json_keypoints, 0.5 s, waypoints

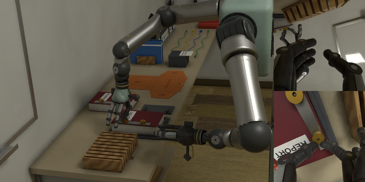R 583 -29 76, 3 6 -100, 34 94 7, 3, tips 0 -12 142, 23 80 144, 0 9 143, -23 78 145. L 357 200 138, 98 -18 -7, 19 91 37, 15, tips 0 18 144, 23 -15 146, 0 -15 146, -23 -15 146. Base. Camera -31 1720 956, 27 -89 -38, -96 -27 -6
{"right": {"points": [579.2, -36.2, 195.4, 578.7, -39.9, 74.9, 586.6, -18.2, 76.5], "thumb": [0.0, -12.1, 141.6], "index": [23.0, 79.9, 144.4], "middle": [0.0, 8.8, 143.5], "ring": [-23.0, 78.3, 144.8]}, "left": {"points": [239.7, 221.7, 146.1, 360.8, 215.7, 144.3, 354.0, 183.9, 131.4], "thumb": [0.0, 17.5, 144.4], "index": [23.0, -15.0, 146.0], "middle": [0.0, -15.2, 146.3], "ring": [-23.0, -15.3, 146.3]}, "base": [0.0, 0.0, 0.000]}

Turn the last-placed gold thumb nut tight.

{"right": {"points": [569.6, -32.6, 194.7, 567.3, -34.5, 74.3, 578.0, -16.9, 75.6], "thumb": [0.0, -12.7, 141.6], "index": [23.0, 79.6, 144.7], "middle": [0.0, 9.0, 143.5], "ring": [-23.0, 78.5, 145.1]}, "left": {"points": [238.9, 221.5, 146.4, 360.0, 215.6, 144.7, 353.2, 183.8, 131.9], "thumb": [0.0, 17.6, 144.2], "index": [23.0, -15.8, 146.1], "middle": [0.0, -15.1, 146.2], "ring": [-23.0, -15.5, 145.9]}, "base": [-0.5, 0.0, 0.000]}
